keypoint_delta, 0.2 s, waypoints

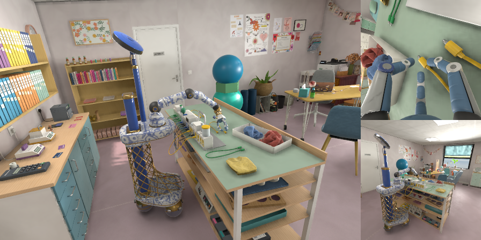R 350 762 1653, 17 64 -75, -16 77 62, 31, tips 0 -24 147, 20 11 146, -21 12 147. Base. Camera 1660, -3 36 93, 100 8 0

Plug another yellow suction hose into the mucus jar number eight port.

R502509492500497498499504503t500500500i500500500m500500499 B500500500
